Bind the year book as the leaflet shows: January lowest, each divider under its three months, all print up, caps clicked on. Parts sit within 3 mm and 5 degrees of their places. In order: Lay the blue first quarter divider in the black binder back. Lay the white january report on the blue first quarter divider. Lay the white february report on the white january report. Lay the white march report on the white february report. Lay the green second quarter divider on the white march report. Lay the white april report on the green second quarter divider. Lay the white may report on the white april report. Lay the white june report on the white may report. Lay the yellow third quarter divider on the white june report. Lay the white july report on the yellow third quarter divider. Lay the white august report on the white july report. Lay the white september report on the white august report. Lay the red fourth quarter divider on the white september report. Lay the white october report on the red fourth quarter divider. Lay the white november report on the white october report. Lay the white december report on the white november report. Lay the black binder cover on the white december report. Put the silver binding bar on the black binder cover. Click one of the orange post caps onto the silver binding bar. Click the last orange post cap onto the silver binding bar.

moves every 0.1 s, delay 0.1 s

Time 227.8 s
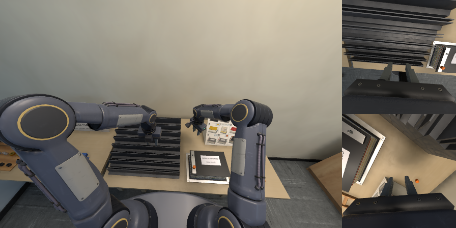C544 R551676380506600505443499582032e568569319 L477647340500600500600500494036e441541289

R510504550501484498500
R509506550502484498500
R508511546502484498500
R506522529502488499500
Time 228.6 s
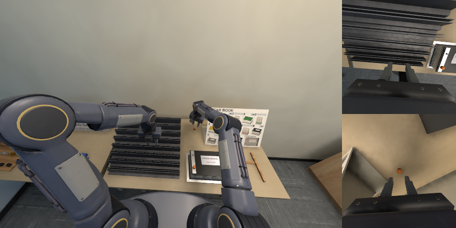C544 R557691410507599510417501556032e565600333 L477647340500600500600500494036e441541288

hold
hold
hold
hold
R499507499
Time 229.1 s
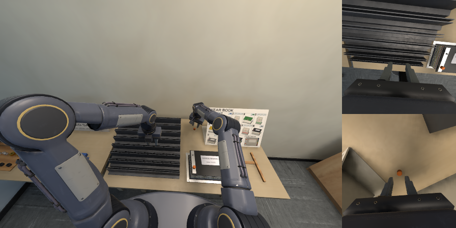C544 R557693410507599510417500556032e565602334 L477647340500600500600500494036e441541289

R500515500
R500519500
R500519499
R500516499
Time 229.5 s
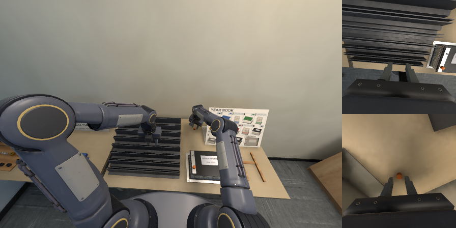C544 R557700410507599510417500556032e564607334 L477647340500600500600500494036e441541288

R500512499
R500506499
hold
hold
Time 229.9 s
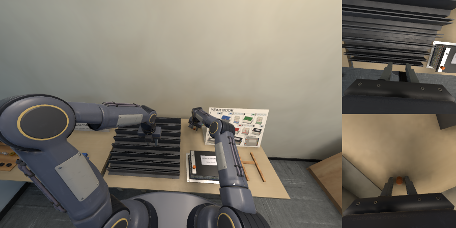C544 R557705410507599510417500556032e564611335 L477647340500600500600500494036e441541288

R500499499500500500468
hold
hold
hold
hold
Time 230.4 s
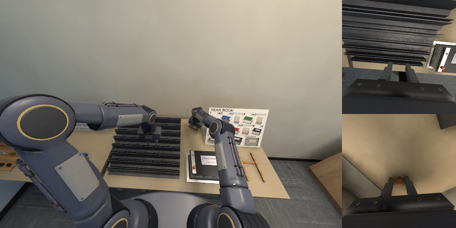C544 R557705410507599510417500556027e564611335 L477647340500600500600500494036e441541289

hold
R500496499
R500483498
R499469495
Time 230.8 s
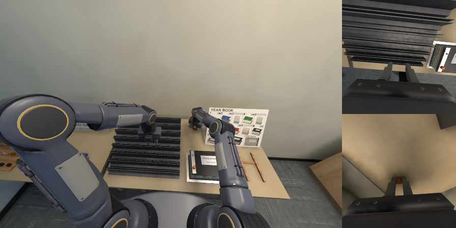C544 R557705410507599510417500556017e564611335 L477647340500600500600500494036e441541289

R495465481e511459491
R492469465
R490475455
R490480451
